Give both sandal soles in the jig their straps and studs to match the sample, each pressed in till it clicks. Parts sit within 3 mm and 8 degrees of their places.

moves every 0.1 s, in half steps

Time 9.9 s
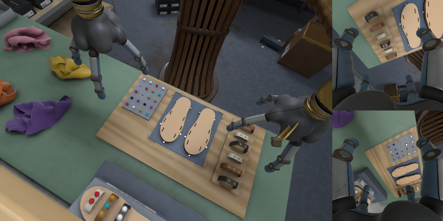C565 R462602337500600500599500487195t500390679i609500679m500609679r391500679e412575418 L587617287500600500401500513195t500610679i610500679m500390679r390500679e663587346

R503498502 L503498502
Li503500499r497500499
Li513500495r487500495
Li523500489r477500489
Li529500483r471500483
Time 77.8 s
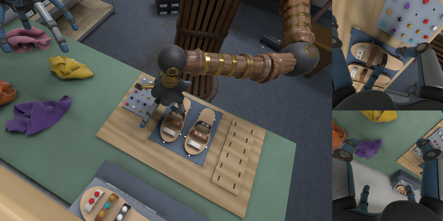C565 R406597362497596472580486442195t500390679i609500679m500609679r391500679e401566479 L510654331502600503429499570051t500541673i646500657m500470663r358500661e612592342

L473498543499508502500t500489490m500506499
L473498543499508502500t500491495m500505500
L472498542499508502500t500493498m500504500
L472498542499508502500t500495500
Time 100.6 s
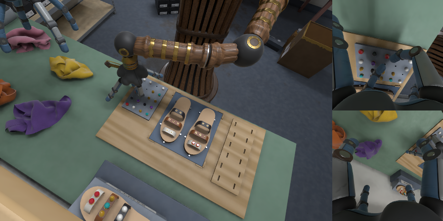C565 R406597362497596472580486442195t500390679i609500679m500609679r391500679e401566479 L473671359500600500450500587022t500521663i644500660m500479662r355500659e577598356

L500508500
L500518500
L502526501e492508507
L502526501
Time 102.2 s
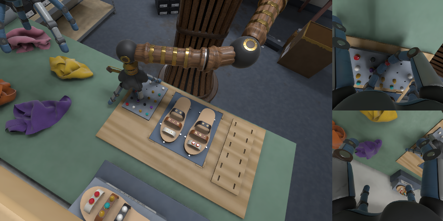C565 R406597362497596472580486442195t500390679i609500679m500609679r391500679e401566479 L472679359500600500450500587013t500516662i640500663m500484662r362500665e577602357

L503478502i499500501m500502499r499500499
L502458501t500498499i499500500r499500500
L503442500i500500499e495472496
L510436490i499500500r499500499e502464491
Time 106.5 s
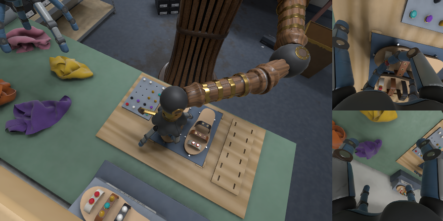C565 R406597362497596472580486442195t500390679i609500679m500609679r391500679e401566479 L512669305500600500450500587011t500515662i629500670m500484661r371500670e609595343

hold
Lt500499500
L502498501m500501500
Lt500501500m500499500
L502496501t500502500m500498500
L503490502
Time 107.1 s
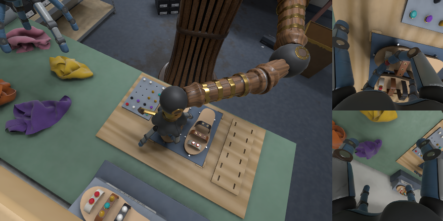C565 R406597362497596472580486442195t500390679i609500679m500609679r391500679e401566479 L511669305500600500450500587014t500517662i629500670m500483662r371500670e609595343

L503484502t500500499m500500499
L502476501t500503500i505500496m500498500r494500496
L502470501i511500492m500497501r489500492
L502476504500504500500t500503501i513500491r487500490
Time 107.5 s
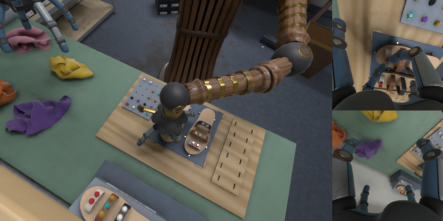C565 R406597362497596472580486442195t500390679i609500679m500609679r391500679e401566479 L511664305500600500451500587019t500519662i636500665m500481662r364500666e609593343

L498486506500508500500t500502501i510500492r489500492e487486500
L487494513500518500500i506500495r493500494
L477496520500528500500i504500497r496500497
L468498528500534500500
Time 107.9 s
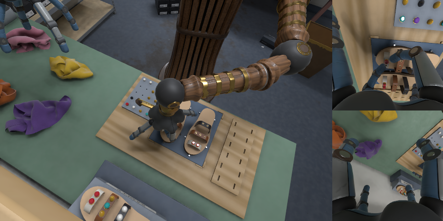C565 R406597362497596472580486442195t500390679i609500679m500609679r391500679e401566479 L507663308500600500466500594021t500521663i645500658m500480662r354500658e607592343

L460498534500538500500r499500499
L456498536500538500500
L456498536500536500500
L456498536500536500500r496500496e455492515
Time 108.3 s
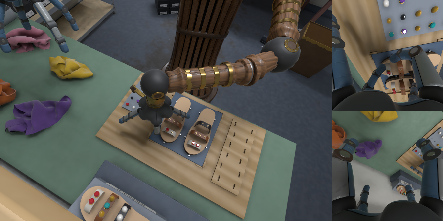C565 R406597362497596472580486442195t500390679i609500679m500609679r391500679e401566479 L497663315500600501494499600021t500521663i646500658m500480662r358500661e598591346

L456498536499538502500r495500496e453490514
L456498536499538502500
L454498538502536501500r497500497
L454498538500536500500
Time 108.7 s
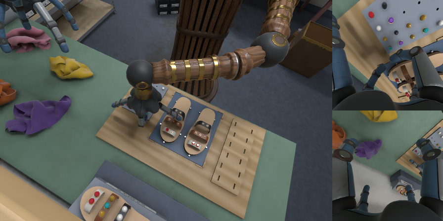C565 R406597362497596472580486442195t500390679i609500679m500609679r391500679e401566479 L487663323500600501523499597021t500521663i646500658m500480662r354500657e589590349

L456498536499538502500
L456498536499538502500
L456498536500536500500e446490526
L454496538500536500500
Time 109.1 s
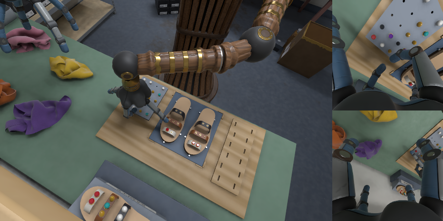C565 R406597362497596472580486442195t500390679i609500679m500609679r391500679e401566479 L476663331501600501550499586021t500521663i646500658m500480662r354500657e579589353

L456496536499538502500
L456498536499538502500
L460500534500536500500
L466504529500534500500
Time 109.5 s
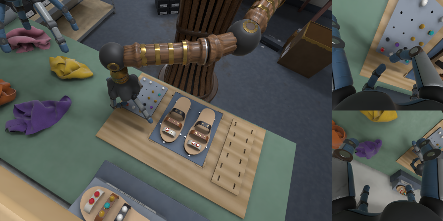C565 R406597362497596472580486442195t500390679i609500679m500609679r391500679e401566479 L466663338501600501573499568021t500521663i646500658m500480662r354500657e569588359

L474510523499530502500
L486518514499522502500
L494524508500512500500
L499526504
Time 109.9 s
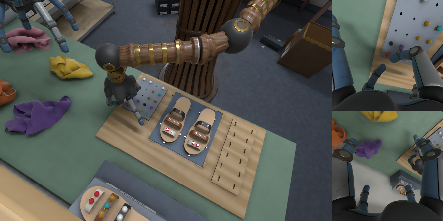C565 R406597362497596472580486442195t500390679i609500679m500609679r391500679e401566479 L463668340501600501582499557021t500521663i646500658m500480662r354500657e565590363

L503522502e493508509
L503514502e494504508
L503506502e494502508
hold
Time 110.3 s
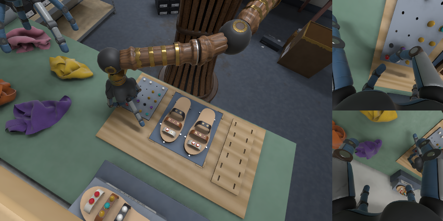C565 R406597362497596472580486442195t500390679i609500679m500609679r391500679e401566479 L463671341501600500582499557021t500521663i646500658m500480662r354500657e564591363

hold
hold
L502508501
L502518501
L500526503
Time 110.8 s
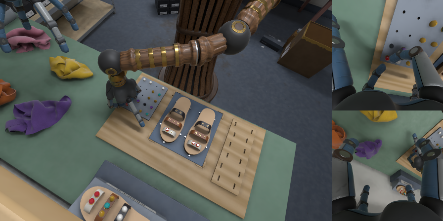C565 R406597362497596472580486442195t500390679i609500679m500609679r391500679e401566479 L463673340501600501582499557021t500521663i646500658m500480662r354500657e564592364

L500526503
L503522502
L503514502499500502500t500497500m500502501
L502508501t500495500m500504501
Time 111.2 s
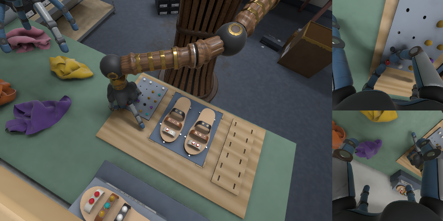C565 R406597362497596472580486442195t500390679i609500679m500609679r391500679e401566479 L462679341501600500582499557021t500520663i646500658m500480663r354500657e563595365

L502504501m500505500
L503502502t500495500m500505500
Lt500498501m500501501
Lt500501500i499500501m500500499r502500502
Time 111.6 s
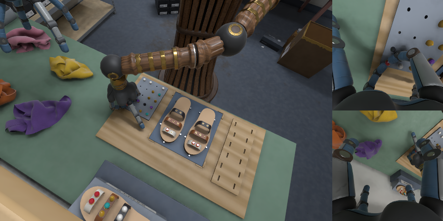C565 R406597362497596472580486442195t500390679i609500679m500609679r391500679e401566479 L462679341500600500582500557011t500515663i646500658m500484663r354500657e563595365

Lt500501499i498500502m500500499r504500503
Lr504500504
Lr504500503
L504498501i498500501m500501500r503500502
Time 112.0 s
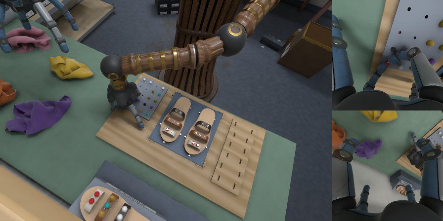C565 R406597362497596472580486442195t500390679i609500679m500609679r391500679e401566479 L462679340500600500582500557012t500516662i644500660m500484661r359500661e563596365

L504490501t500499500i497500502m500502500r504500503
L503476502i496500503r507500505
L503456502i492500506m499502499
L506442502t500498499i492500506r507500505
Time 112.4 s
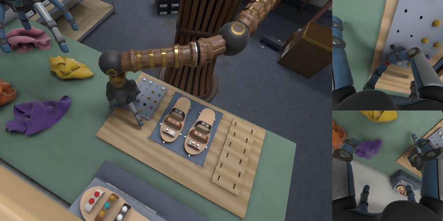C565 R406597362497596472580486442195t500390679i609500679m500609679r391500679e401566479 L462673340500600500582500557012t500516662i637500665m500484662r365500666e564593364

L514436496500502500500i492500506m500503498r505500504e506464489
L524438486i494500504r504500503
L544454471501504498500r503500502
L560472461503508500500
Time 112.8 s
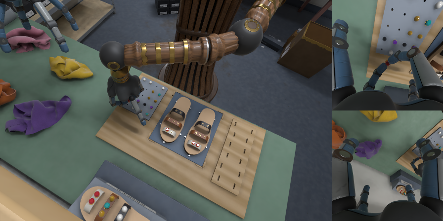C565 R406597362497596472580486442195t500390679i609500679m500609679r391500679e401566479 L469661336500600500584500555011t500515662i630500669m500484662r370500670e570587358

L571486452502508501500
L580494448500508500500e559500465
L581498447501508498500e559498471
L580498448501508498500e557498474
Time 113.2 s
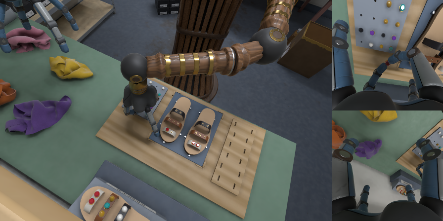C565 R406597362497596472580486442195t500390679i609500679m500609679r391500679e401566479 L486660324500600500587500549011t500515662i630500670m500484662r371500670e586587350

L580498448501510498500
L578498447500510500500
L578498447500508500500
L578498447501508498500e550498486
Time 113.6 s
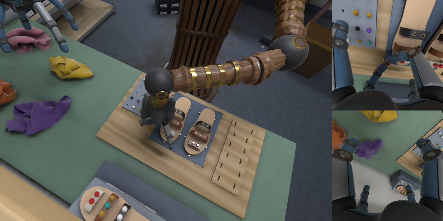C565 R406597362497596472580486442195t500390679i609500679m500609679r391500679e401566479 L503660312500600500590500543011t500515662i630500670m500484662r371500670e601588344

L573498451501508498500e547494489
L564498459500506500500
L548500472498504499500
L531500481
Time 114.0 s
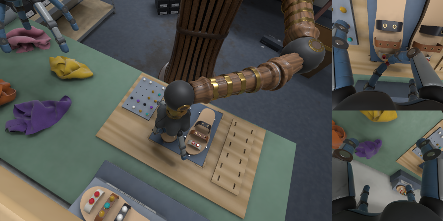C565 R406597362497596472580486442195t500390679i609500679m500609679r391500679e401566479 L515661303500600500592500539011t500515662i630500670m500484662r371500670e612587342

L515502491501502498500
L507504498
L503504502
L503502502
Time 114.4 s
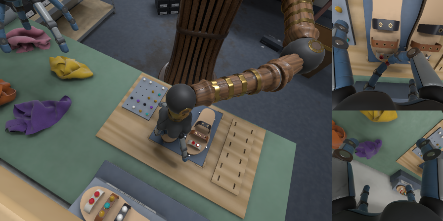C565 R405597362497596472580486442195t500390679i609500679m500609679r391500679e401566479 L516662302501600501592499538011t500515662i630500670m500484662r371500670e613588342

hold
hold
L502500501499500502500
hold
hold
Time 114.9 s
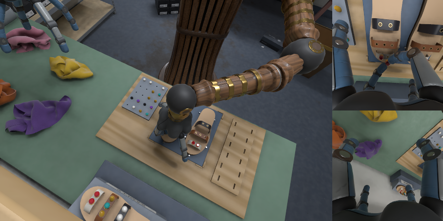C565 R406597362497596472580486442195t500390679i609500679m500609679r391500679e401566479 L516662302500600501592500538011t500515662i630500670m500484662r371500670e613588342

hold
L503500502
L503504502
L503508502
L500510503
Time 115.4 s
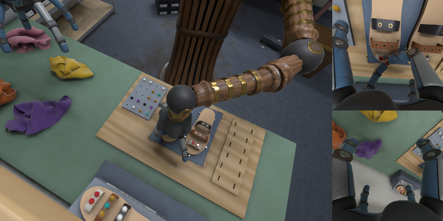C565 R406597362497596472580486442195t500390679i609500679m500609679r391500679e401566479 L516664302500600501592500538011t500515662i630500670m500484662r371500670e613589342

L500510503
L502508501
L503508502
L503508502
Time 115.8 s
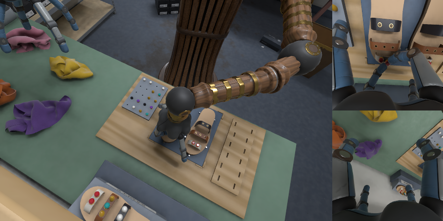C565 R406597362497596472580486442195t500390679i609500679m500609679r391500679e401566479 L516666302500600500592500538011t500515662i630500670m500484662r371500670e613590342

L503508502
L502506501
L502506501
L502506504
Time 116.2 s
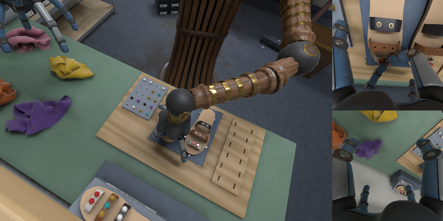C565 R406597362497596472580486442195t500390679i609500679m500609679r391500679e401566479 L516668302500600500592500538011t500515662i630500670m500485662r371500670e613591342

L502506504
L503508502m501502499
hold
L500504503t500499500
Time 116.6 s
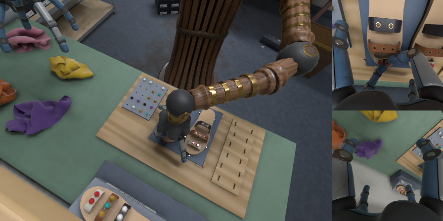C565 R406597362497596472580486442195t500390679i609500679m500609679r391500679e401566479 L516669302500600501592500538011t500515662i630500670m500485662r371500670e613592342

hold
L502498501
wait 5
L502500504i499500500m501502499
Lt500499500m500501500
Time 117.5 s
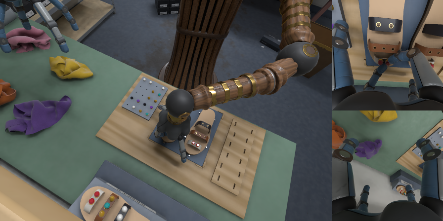C565 R406597362497596472580486442195t500390679i609500679m500609679r391500679e401566479 L516669302500600501592499538011t500515662i629500670m500485662r371500670e613592342

Lt500501500i501500500m500499500
L500498503t500502500i501500500
Lt500503500m500498500
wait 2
Lm501499500
L503496502
L503492502
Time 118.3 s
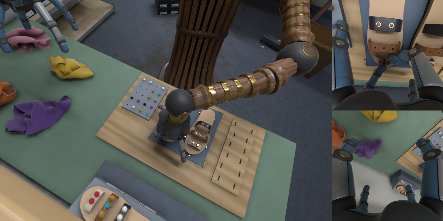C565 R406597362497596472580486442195t500390679i609500679m500609679r391500679e401566479 L516669302500600501593499538016t500518662i630500670m500482662r371500670e613592342

L503488502t500503501m500498500
L503478502t500502500
L502470501i504500497r496500498
L499474504i510500493r490500493
